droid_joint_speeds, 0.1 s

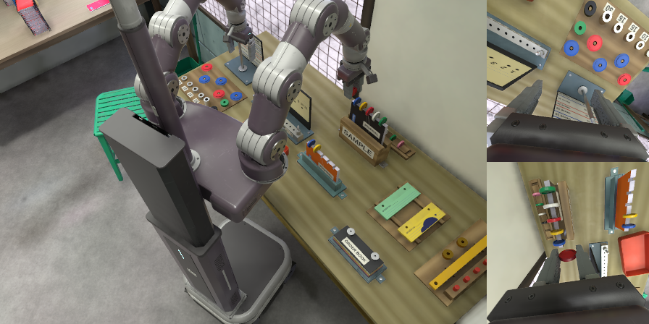R joints 5 26 16 97 -2 35 -77, 488 -233 268, 10 -3 -99, -95 29 -10, 32. L joints 9 47 13 80 0 40 -9, 527 266 188, 0 0 -100, 0 100 0, 94. Torso joints 815. Base. Camera -425 -610 1239, 41 42 -81, 60 -79 -11

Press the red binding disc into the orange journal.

[0.07, -0.50, 0.30, 0.75, -0.04, -0.43, 0.04, 1.00, 0.00, 0.00, 0.00, 0.00, 0.00, 0.00, 0.00, 0.00, 0.000, 0.000, 0.000, 0.00]
